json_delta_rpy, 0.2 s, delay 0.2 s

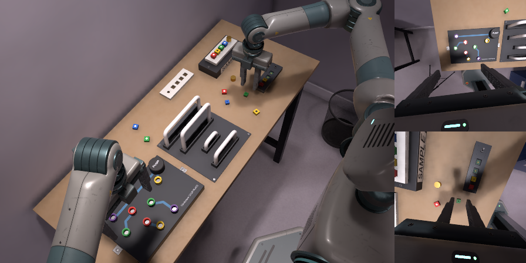R 507 -416 59, 0 -1 -100, -100 -2 1, 37. L 512 238 265, 0 0 -100, 0 -100 0, 128. Base. Camera 179 386 1065, 32 -44 -84, -85 -52 -6

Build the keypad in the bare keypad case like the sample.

{"right": {"position": {"x": -0.3, "y": -0.5, "z": -0.5}}, "left": {"position": {"x": -0.5, "y": -0.4, "z": 0.3}}}
